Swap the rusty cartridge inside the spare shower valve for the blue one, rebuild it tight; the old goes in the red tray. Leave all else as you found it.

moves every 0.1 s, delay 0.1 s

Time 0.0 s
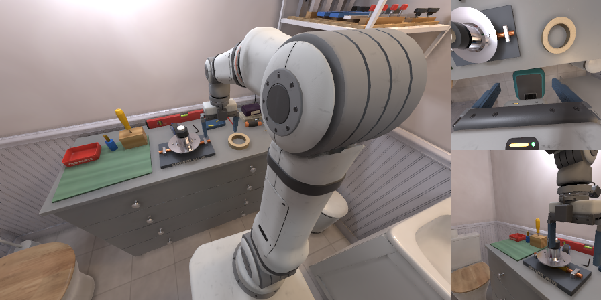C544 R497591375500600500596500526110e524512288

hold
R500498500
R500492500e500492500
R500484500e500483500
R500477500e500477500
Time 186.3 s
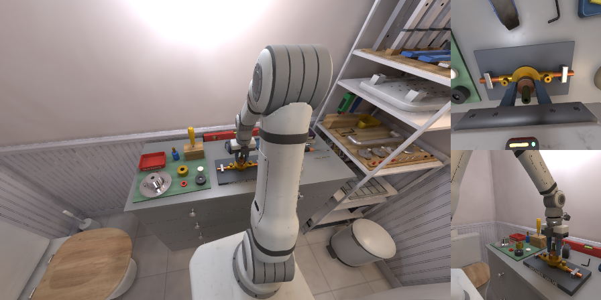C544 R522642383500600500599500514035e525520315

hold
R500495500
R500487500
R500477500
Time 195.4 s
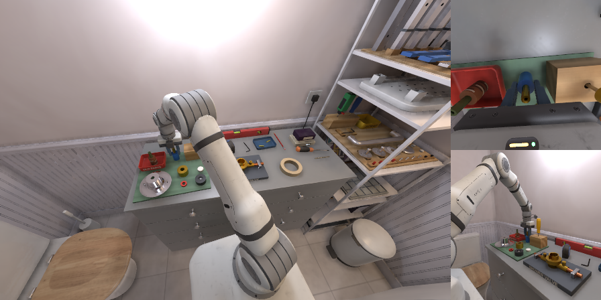C544 R432650402500600500598500520034e481546336

R501470499
R501455498
R503447495
R504445491
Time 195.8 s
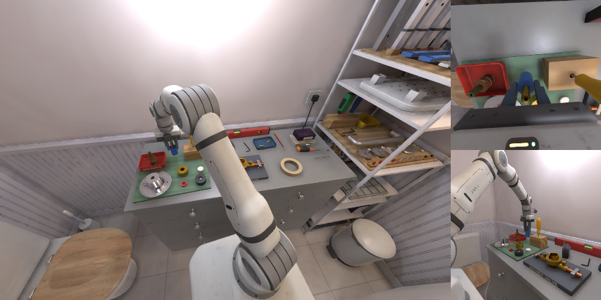C544 R433636402500600500598500520034e484542333

R508454485500501499500
R512469477
R523484473
R538493474
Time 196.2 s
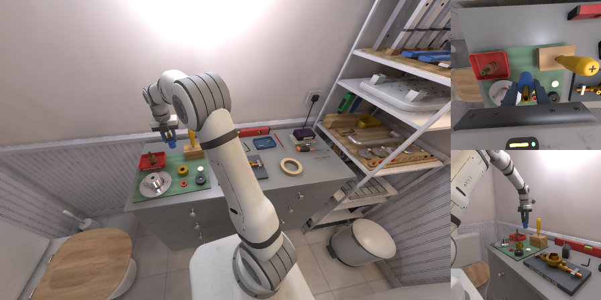C544 R437619394500600500598500519034e489533325

R550498480499501500500
R555500487
R556500492500501500500
R557500495500501500500
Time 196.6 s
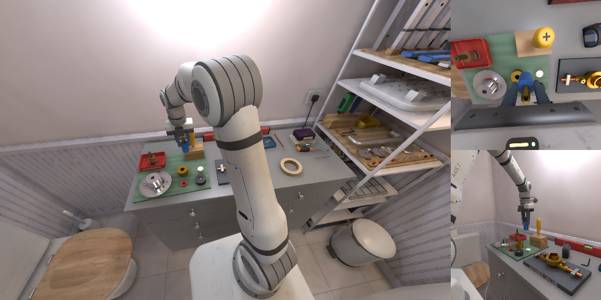C544 R457618387500600500598500518034e501523315

R558499497
R558499498500501499500
R558500498500501499500
R558500497500501499500
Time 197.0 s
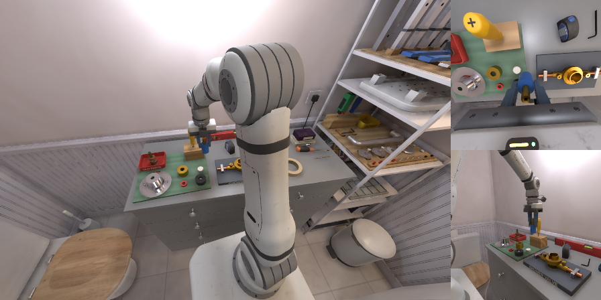C544 R481618385500600500599500517034e512518309

R557501497500501500500
R557503498500502500500
R556507498
R554513498
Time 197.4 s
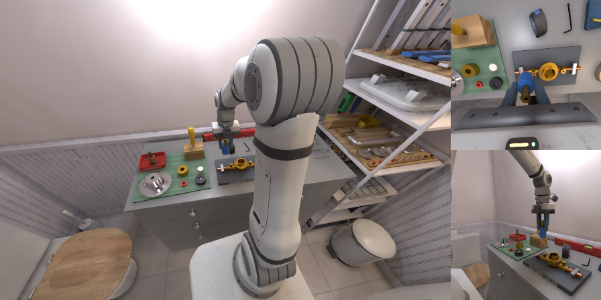C544 R505620384499600500599501515034e521516304

R545519499
R531523499
R516521500
R506515500500500499500
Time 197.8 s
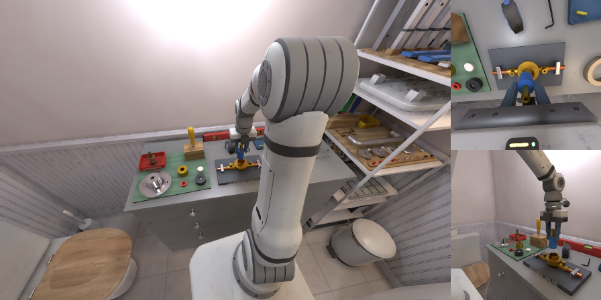C544 R521628383499600500599501515034e525516305

R502509500
hold
hold
hold
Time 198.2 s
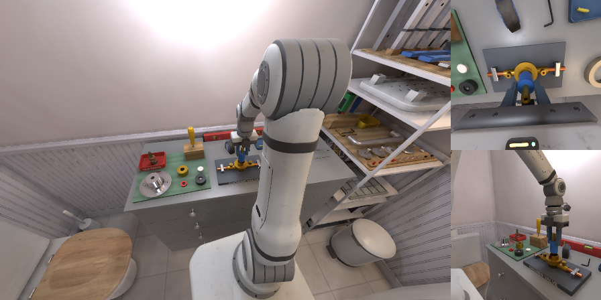C544 R523631383500600500599500515034e526517308

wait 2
R500504499
R500509498
R500512499
R500512499
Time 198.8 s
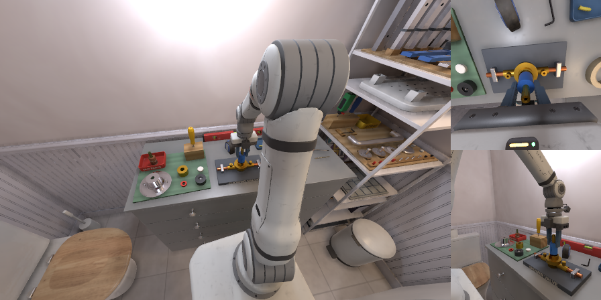C544 R522633382500600500599500515034e526517309

R500512499
R500512499
R500512500
R500511500
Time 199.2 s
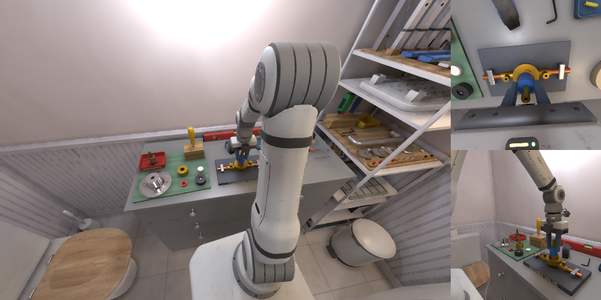C544 R523639382500600500599500515034e525518312

R500510500
R500507500
R500504499
hold
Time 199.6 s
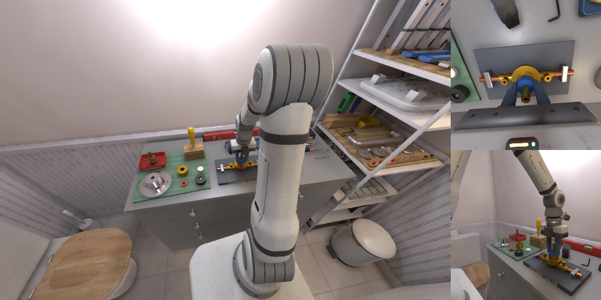C544 R522642382500600500599500515034e525519315

hold
R500501500500500500531
hold
hold
hold
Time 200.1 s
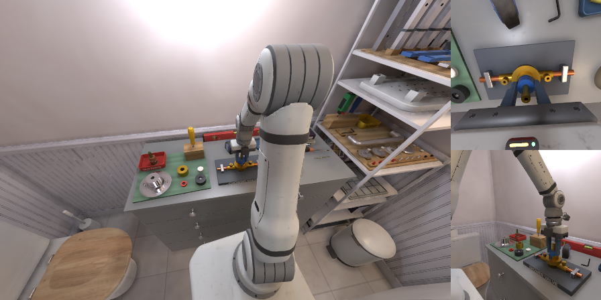C544 R522642382500600500599500515039e525519315

hold
hold
hold
hold
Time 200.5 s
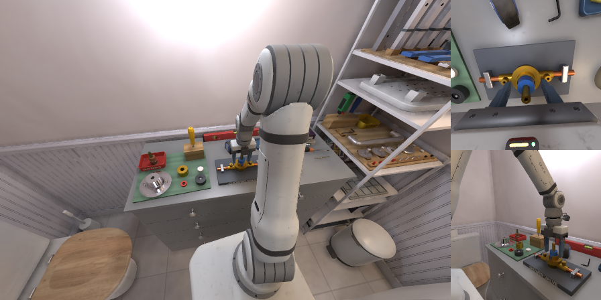C544 R522643382500600500599500515065e525519315

R500495500
R500485500
R500474500
R500463500
R495463499
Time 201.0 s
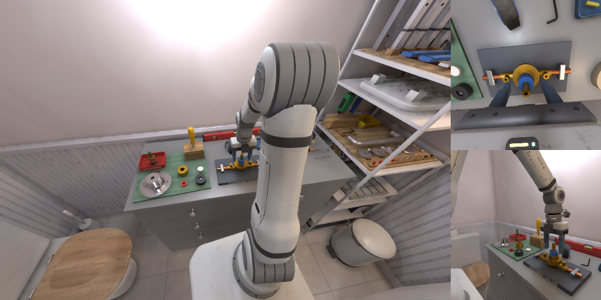C544 R522637382500600500599500515065e525518311

R486471499
R473483498
R459494497
R449502495499499500500
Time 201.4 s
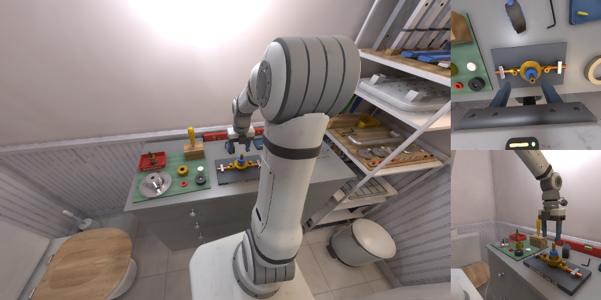C544 R517625382500600500599500515065e524516304

R446507495
R446510496500499500500
R447512496500498501500
R446512496500498501500
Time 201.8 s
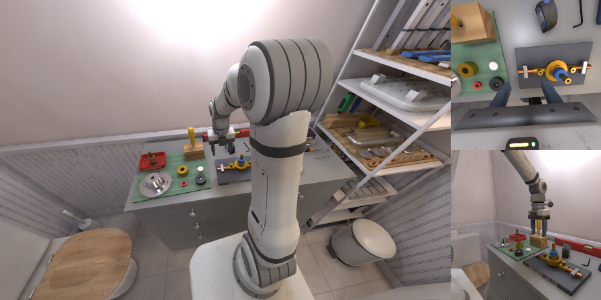C544 R495627380501600500599499516065e518517306

R446513496
R446513495500499500500
R447514495
R449516496500498501500
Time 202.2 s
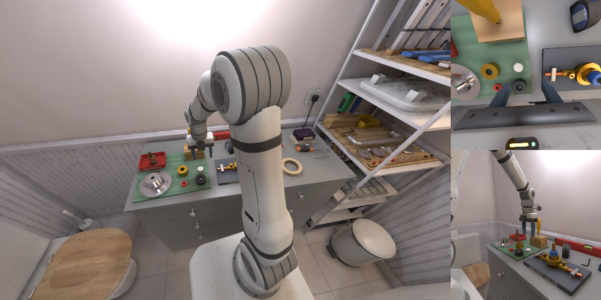C544 R472632379501600500598499518065e508520311

R451518496
R457519497
R468519497
R481516498
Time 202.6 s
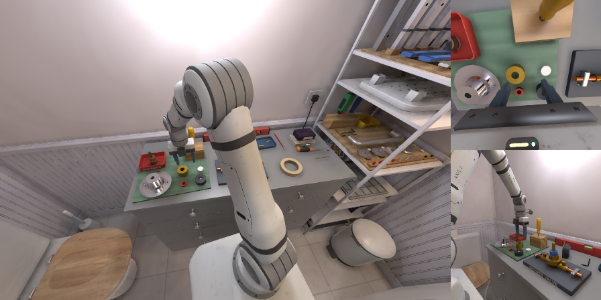C544 R452639377501600500598500519065e497526317

R492512499
R497507500
hold
hold
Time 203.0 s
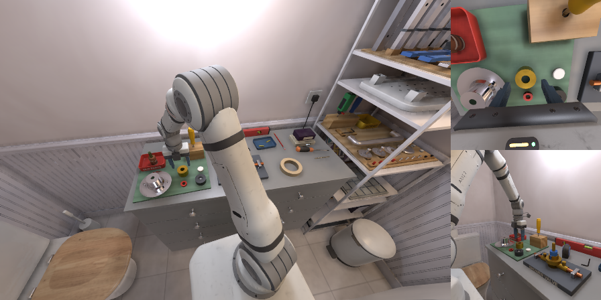C544 R447645377500600500598500519065e492529320

hold
hold
hold
R500510500
R500520500
